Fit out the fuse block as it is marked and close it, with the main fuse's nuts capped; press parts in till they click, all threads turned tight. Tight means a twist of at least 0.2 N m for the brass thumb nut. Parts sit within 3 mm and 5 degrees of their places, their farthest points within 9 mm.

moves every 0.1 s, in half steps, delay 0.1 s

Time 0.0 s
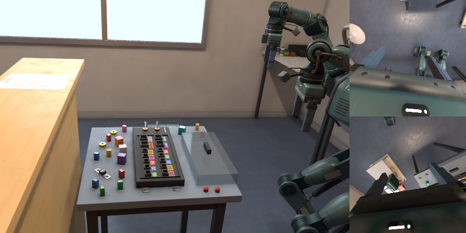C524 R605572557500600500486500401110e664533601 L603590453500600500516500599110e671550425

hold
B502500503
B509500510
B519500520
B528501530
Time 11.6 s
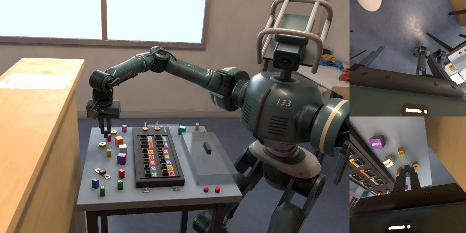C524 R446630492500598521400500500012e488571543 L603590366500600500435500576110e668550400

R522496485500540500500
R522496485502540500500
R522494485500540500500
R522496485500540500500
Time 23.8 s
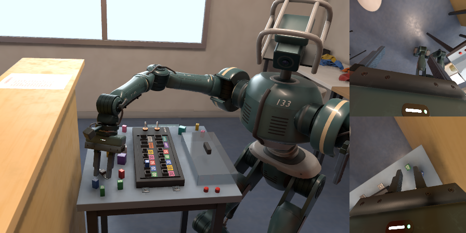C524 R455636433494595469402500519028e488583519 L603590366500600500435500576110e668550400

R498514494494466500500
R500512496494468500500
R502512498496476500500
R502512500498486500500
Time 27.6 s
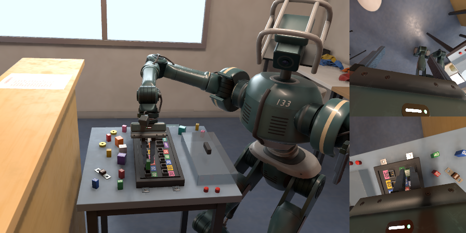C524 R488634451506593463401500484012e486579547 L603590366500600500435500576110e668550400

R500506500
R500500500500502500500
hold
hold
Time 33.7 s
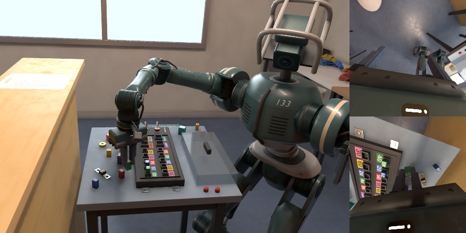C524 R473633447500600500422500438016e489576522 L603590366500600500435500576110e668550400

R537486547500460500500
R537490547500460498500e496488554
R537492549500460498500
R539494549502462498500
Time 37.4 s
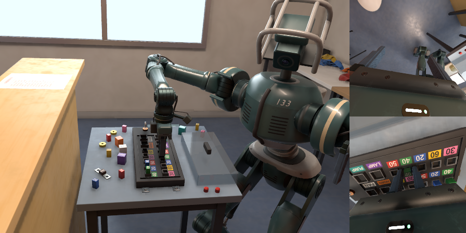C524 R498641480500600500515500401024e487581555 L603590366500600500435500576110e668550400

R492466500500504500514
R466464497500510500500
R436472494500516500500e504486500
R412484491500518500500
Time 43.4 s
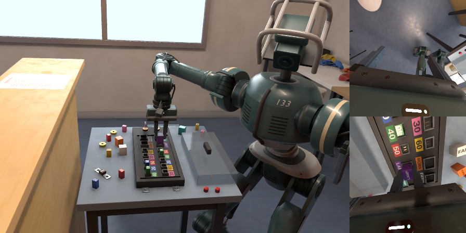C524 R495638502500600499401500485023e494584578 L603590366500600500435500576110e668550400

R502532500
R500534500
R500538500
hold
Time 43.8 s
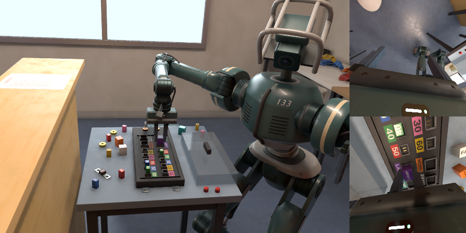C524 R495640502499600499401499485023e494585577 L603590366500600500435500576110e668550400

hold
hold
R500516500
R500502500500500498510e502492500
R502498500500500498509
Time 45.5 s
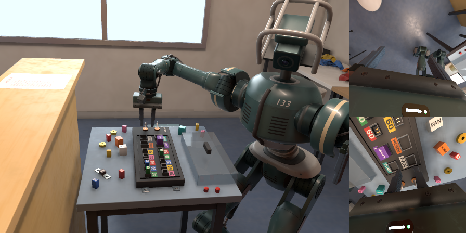C524 R479631516500600499400500498032e500588588 L603590366500600500435500576110e668550400

R426506568502514500500
R426514568500514502500
R428522564500514502500
R442534552500514500500
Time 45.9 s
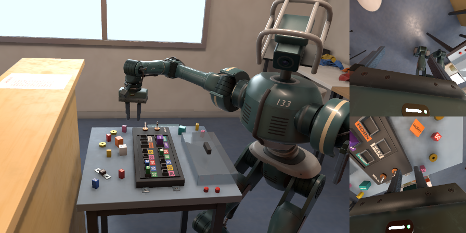C524 R464632531500600499400500508032e504592593 L603590366500600500435500576110e668550400

R461540537502514500500
R481536517502510502500
R494526506500506502500
R500514500
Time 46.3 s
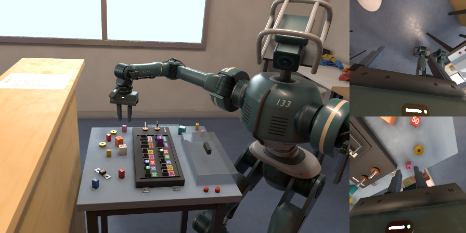C524 R455639539500600500401500517032e505594595 L603590366500600500435500576110e668550400

hold
R500500498
hold
R500502500
R500516500
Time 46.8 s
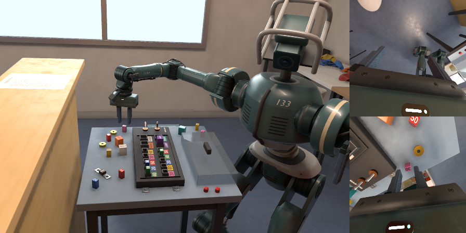C524 R455641539500600499402500518032e506594595 L603590366500600500435500576110e668550400

R500532500500502500500
R500532500
R500524500
R500512500
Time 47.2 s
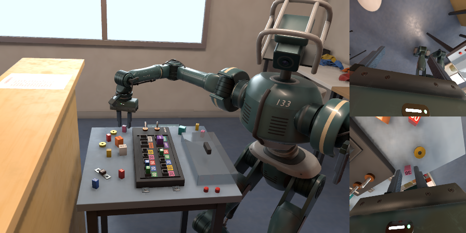C524 R455646539500600499402500519032e506595595 L603590366500600500435500576110e668550400

R500506500
R500502500
R500502500500500500468
R500500500
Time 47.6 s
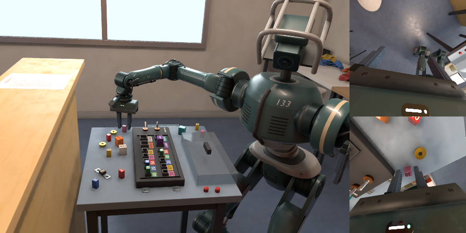C524 R455648539500600499402500519032e506595595 L603590366500600500435500576110e668550400

hold
hold
hold
hold
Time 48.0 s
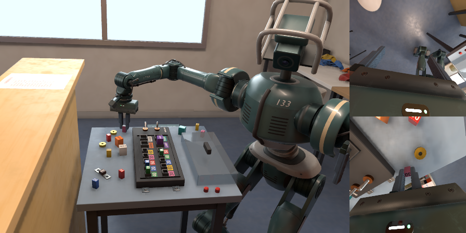C524 R455648539500600499402500519015e506595595 L603590366500600500435500576110e668550400

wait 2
R500482500500508500500
R502464496500520500500
R509446482500530500500
R515438466502536500500
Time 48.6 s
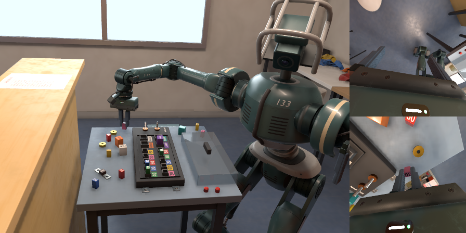C524 R455644539500600499403500525015e506595595 L603590366500600500435500576110e668550400

R524440447502538500500e483472473
R532452433500538500500
R536464423500538500500
R538476419500540500500
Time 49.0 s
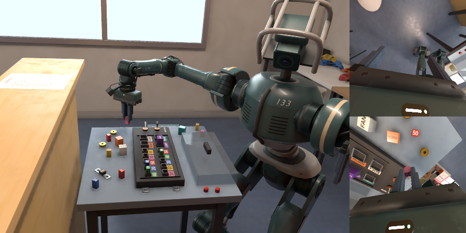C524 R460631526499600500415499553015e502590590 L603590366500600500435500576110e668550400

R541482415500540500500
R541486413498540500500e473468449
R541492413498540500500e476464445
R539494413498540500500
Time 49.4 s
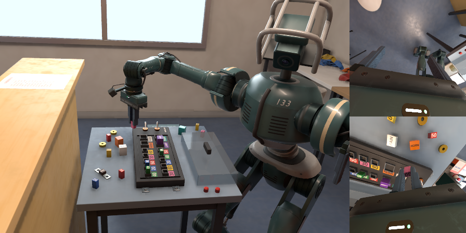C524 R468628511499600500431500573015e496584580 L603590366500600500435500576110e668550400

R541498413500540500500
R541502413500540500500
R539508415498540500500
R536514419498540500500
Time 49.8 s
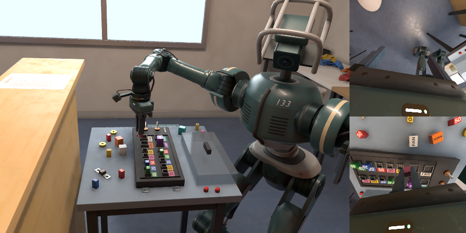C524 R478628490499600500458499591015e491577566 L603590366500600500435500576110e668550400

R530528437500538500500e490486444
R519536459500536500500e493494460
R509534482498524500500e496502484
R502524494
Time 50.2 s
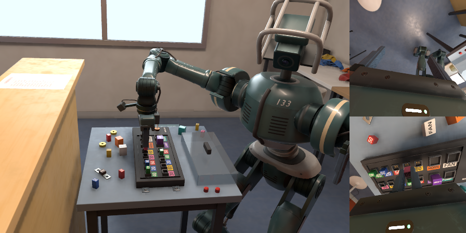C524 R483634478500600500483500599015e488574554 L603590366500600500435500576110e668550400

R500514500
hold
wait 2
R500504500
R500510500
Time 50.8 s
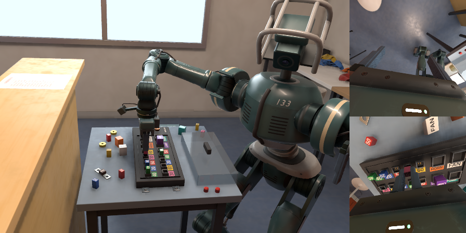C524 R483636478500600499485500599015e488575554 L603590366500600500435500576110e668550400

R500518500
R500524500
R500528500
R500530500
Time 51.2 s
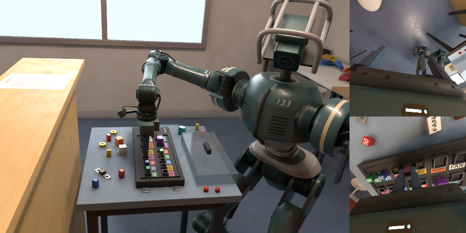C524 R483639478499600499485500599015e487576553 L603590366500600500435500576110e668550400

R500532500
R500530500
R500530500
hold
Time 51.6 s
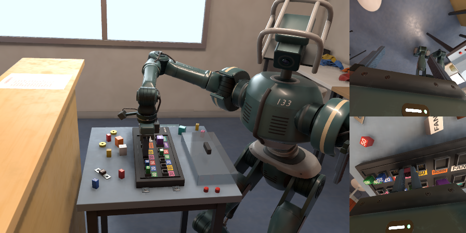C524 R483641478499600499485501599015e487577553 L603590366500600500435500576110e668550400

hold
R500514500
R500502500500500498510
R500500500500500498509
R500498500
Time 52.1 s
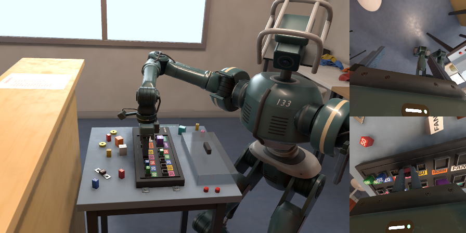C524 R483641478500600499485501599019e487577553 L603590366500600500435500576110e668550400

hold
R500494500
R498480500500498500500
R492464504500496500514
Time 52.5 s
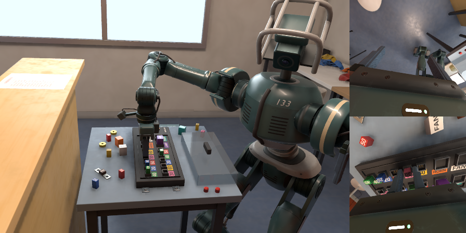C524 R483641478500600499485501599024e487577553 L603590366500600500435500576110e668550400

R467466519500494500500
R441480538500492500500
R422492552500490500500
R416502554500488500500e505508530
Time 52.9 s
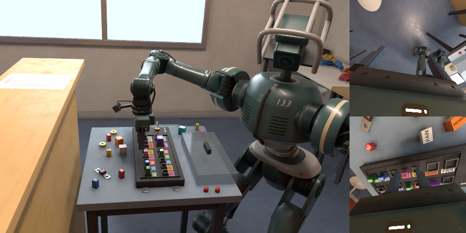C524 R477634482500600499481501598038e488577557 L603590366500600500435500576110e668550400

R427514546500488500500
R445522534500490502500
R469526521502494502500
R488522508502496500500
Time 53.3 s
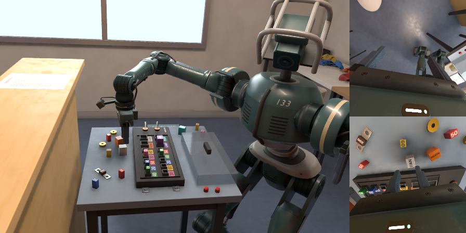C524 R462636491500600499473501596038e489579563 L603590366500600500435500576110e668550400

R498514500
R500506500
hold
hold
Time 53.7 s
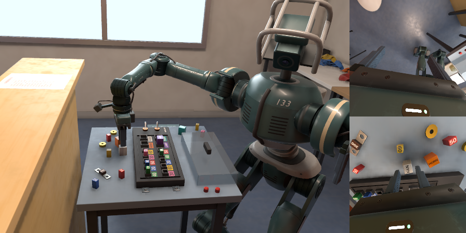C524 R460640493500600500471500596038e489580563 L603590366500600500435500576110e668550400

hold
R500518500498500502500
R500536500
R502540500
R500528498
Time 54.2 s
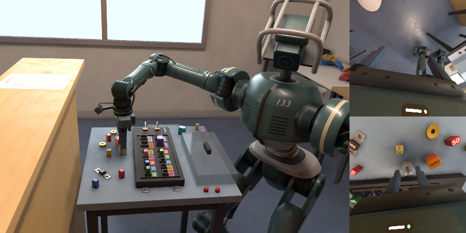C524 R460643493499600499471501596038e488582563 L603590366500600500435500576110e668550400

R500514500
R500506500
hold
hold
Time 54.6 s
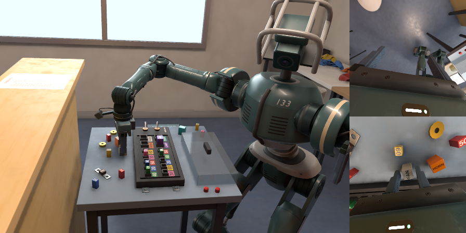C524 R460647492499600499471501596038e488583563 L603590366500600500435500576110e668550400

R500500500500500500461
hold
hold
hold
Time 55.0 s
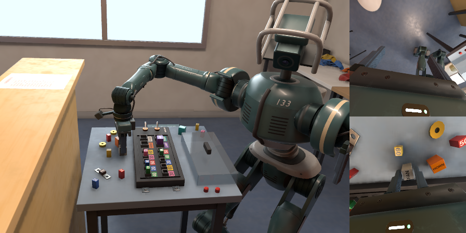C524 R460647492499600499471501596028e488583563 L603590366500600500435500576110e668550400

hold
hold
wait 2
R500492500500498500500
R500482500500494500500
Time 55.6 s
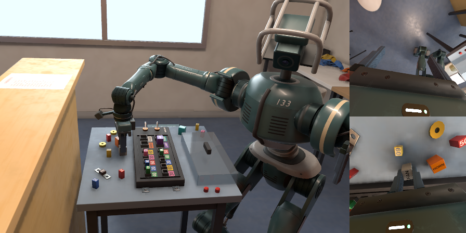C524 R460647492499600499471501596022e488583563 L603590366500600500435500576110e668550400

R500472500500480500500
R502470502500466500500
R506468506500460500500
R508466510500460500500
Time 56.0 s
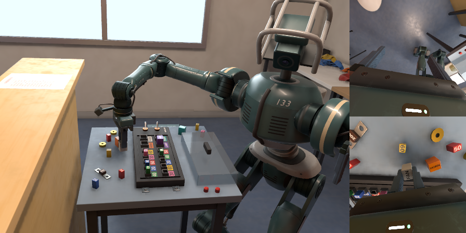C524 R461642493499600499455501589022e489582563 L603590366500600500435500576110e668550400

R512466512500460500500
R516470514502460500500
R517476519502460500500e509490520
R519478521500460500500
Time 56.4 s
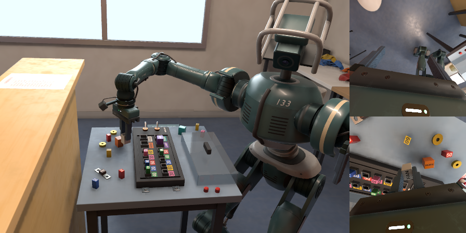C524 R463635496499600499431500572022e490581567 L603590366500600500435500576110e668550400

R521482523500460498500
R523486525500462498500
R525490525500460500500
R525492527500460500500
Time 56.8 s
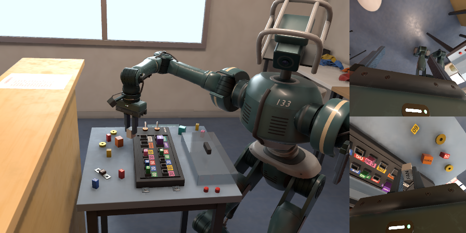C524 R468631501500600499413500550022e492581572 L603590366500600500435500576110e668550400

R525494527500460500500
R525496527500462500500
R525498527500460500500
R525500527500460500500
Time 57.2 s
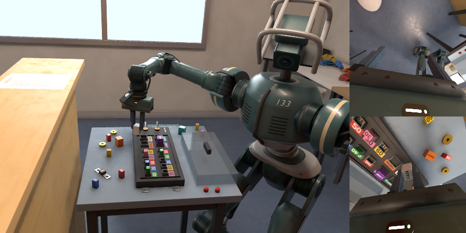C524 R473630506499600499403500523022e495583578 L603590366500600500435500576110e668550400

R523504525502460500500
R521510523502462500500
R516518516500466498500
R508522508500474498500
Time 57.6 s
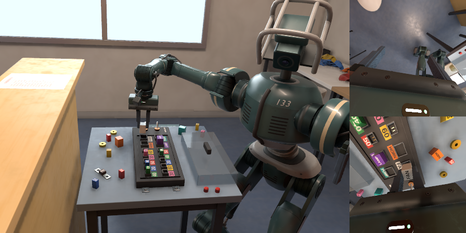C524 R478632511499600499400499494022e497586584 L603590366500600500435500576110e668550400

R502518502500486500500
R500512500
R500508500500500500500
R500504500
